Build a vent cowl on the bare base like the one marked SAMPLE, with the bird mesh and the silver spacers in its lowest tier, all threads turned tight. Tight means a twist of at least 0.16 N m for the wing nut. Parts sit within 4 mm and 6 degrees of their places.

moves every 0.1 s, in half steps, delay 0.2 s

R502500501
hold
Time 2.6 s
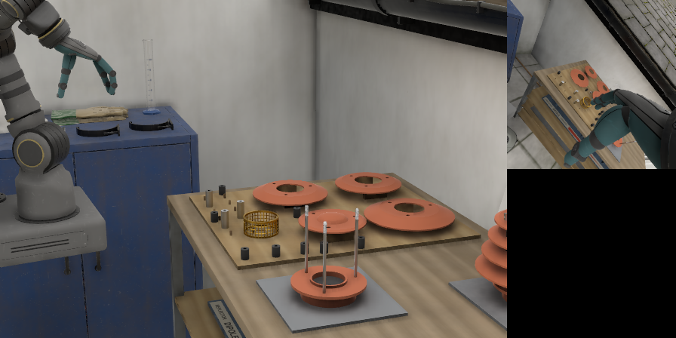C517 R417574635500600500592500539080t513490603i520589604m505590605e357554685

Ri501500500
Rm501500500
Ri502500500m502500500
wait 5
B501496499
B503487496
B507474492
B510461488
B513450485
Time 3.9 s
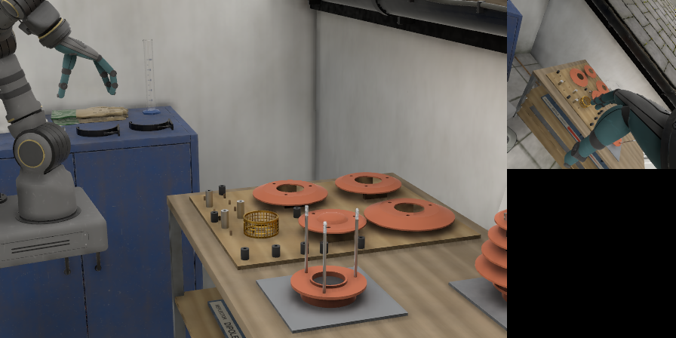C517 R418574633500600500592500539080t513490603i520589604m505590605e358554683

B515441483
B516436482
B516434481
B516436481
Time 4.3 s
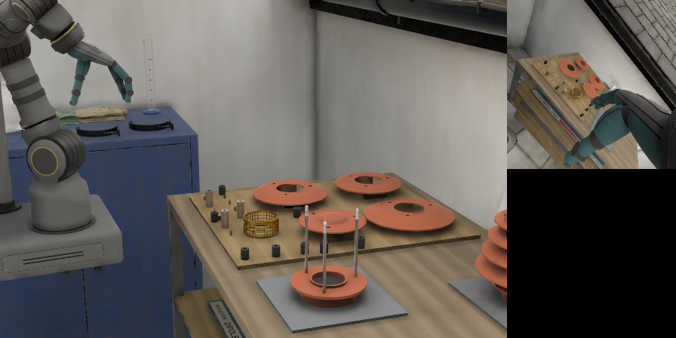C517 R429574613500600500594500535080t513490603i520589604m505590605e370554668

B515440482
B513448484
B510457487
B508469491
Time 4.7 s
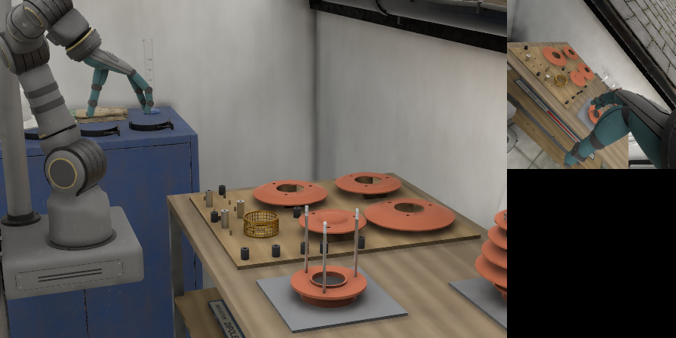C517 R442574588500600500595500530080t513490603i520589604m505590605e385554647

B505483495
hold
R500498506
hold
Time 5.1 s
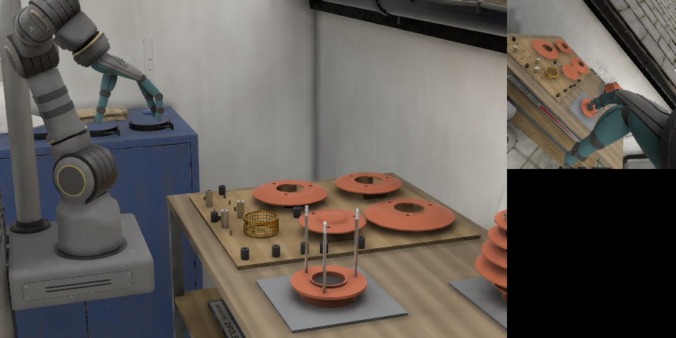C517 R447574577500600500596500528080t513490603i520589604m505590605e392554635

hold
hold
hold
hold
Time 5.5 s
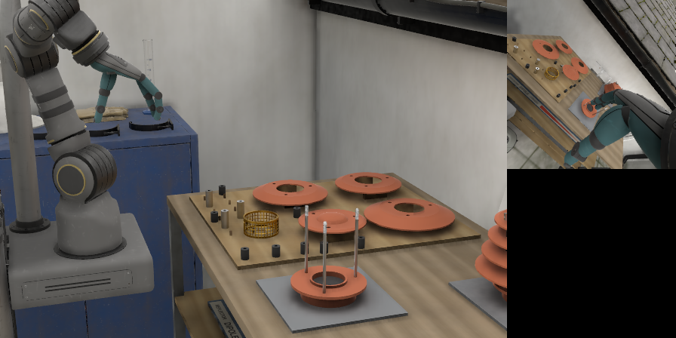C517 R446574578500600500596500528080t513490603i520589604m505590605e392554635

R504500501
R509502505501502503500
R522504511502506507500
R537506522504510514500
R554510534504516520500
R569516548504522527500
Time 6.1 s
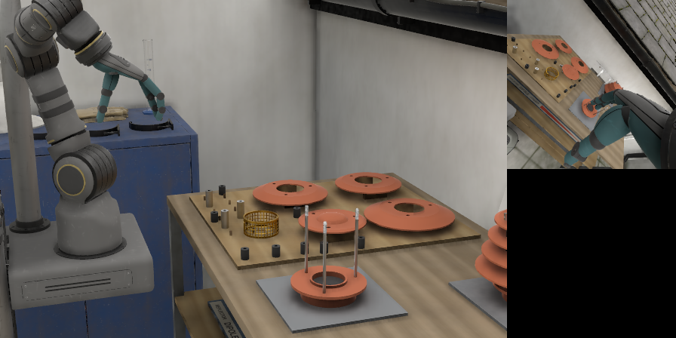C517 R447574579498600501596501526080t513490603i520589604m505590605e392554635

R583522561503530530500
R594530575500536532500
R604538588498540533500
R608546602492544531500
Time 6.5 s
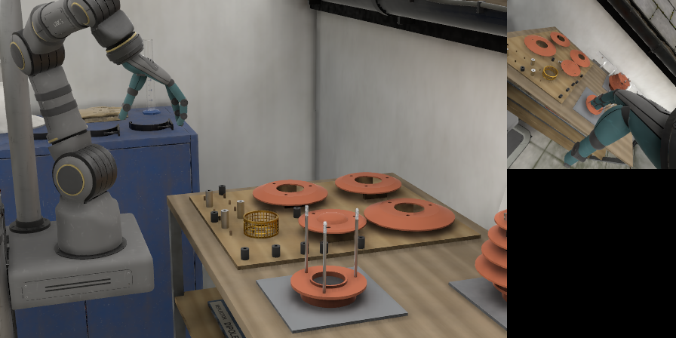C517 R457577586485599504598515515080t513490603i520589604m505590605e395553636

R610554614487548527500
R608564626481550521500e524496523
R603572636477550513500e523498526
R593578646475548505500e522498528
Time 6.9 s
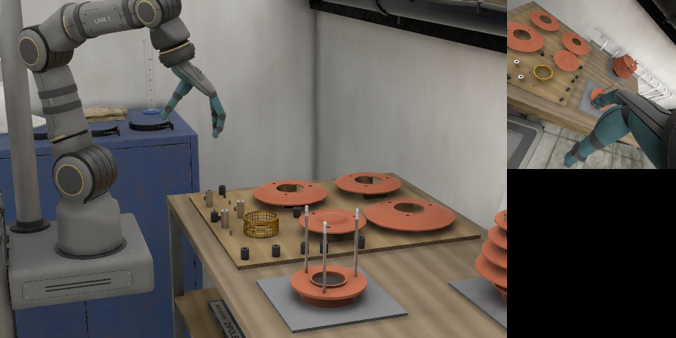C517 R473584602469595505594532491080t513490603i520589604m505590605e398552638

R585584654475546494500e519500525
R571588658475540486500e517500525
R557590660478534478500e513502523
R543590659483528474500e512502523
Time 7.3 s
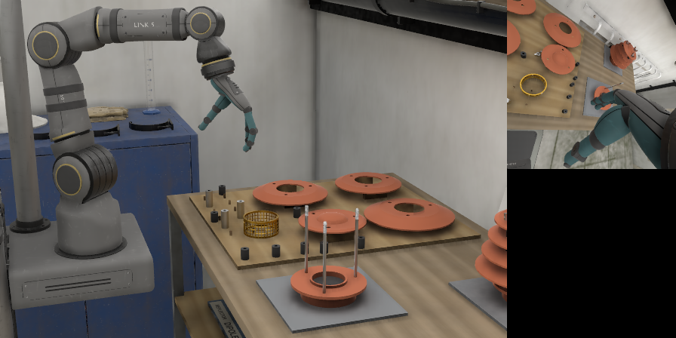C517 R488596624466594500587531463080t513490603i520589604m505590605e402552642

R528588654489522469500e510502522
R513584647496516467500e506502521
R502578637500510468500e503502518
R491570623505506472500
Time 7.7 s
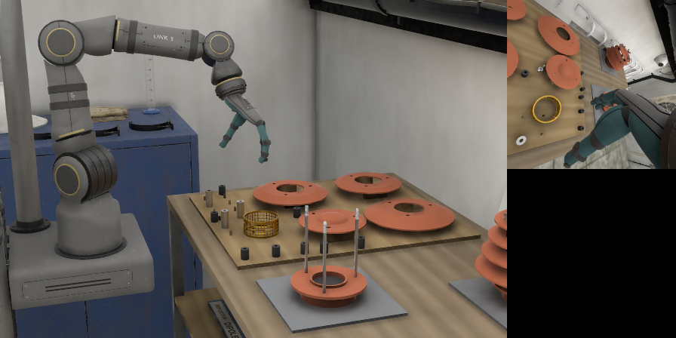C517 R495610648479598495584515447080t513490603i520589604m505590605e405552645

R486560607508504475500
R484550589509502480500
R483540570509500484500
R486528548508500490500e501500503
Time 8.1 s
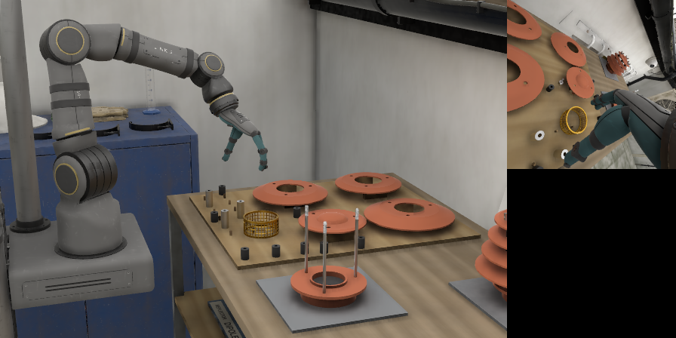C517 R494622669495600497583502444080t513490603i520589604m505590605e405553649

R491518529
R498508514503500497500
hold
R502500501
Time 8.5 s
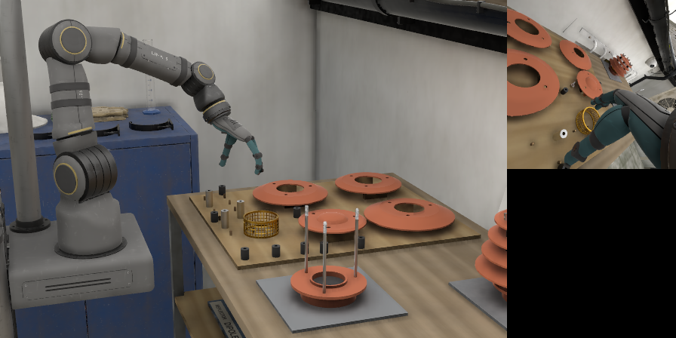C517 R492625675499600500583500444080t513490603i520589604m505590605e405553649

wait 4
R503498497
hold
hold
hold
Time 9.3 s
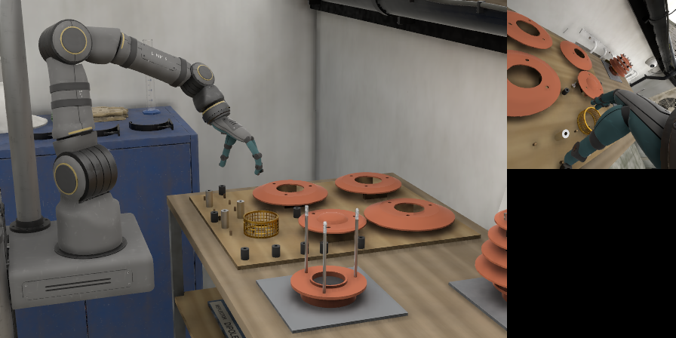C517 R492626675500600500583500444080t513490603i520589604m505590605e405553649

R501518498500498500500t500502501i500495501m500498500
R501536498t500507501i500490501m500492500
R500548500t500512501i500486501m500488500
R502546501t500512501i500488500m500488500
R502532501i500489500m500488500
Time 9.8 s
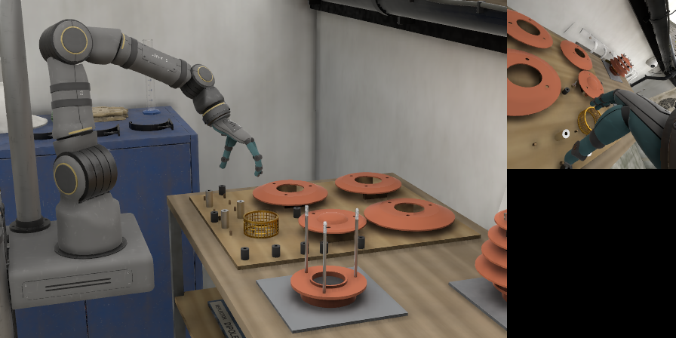C517 R492627675500600500583500445080t513491604i520584605m505587605e406553649

Rt500506499i500489500m500488500
Rt500503498i500490500m500488500
Rt500507499i500495500m500493500
Rt500510500i500496500m500495500
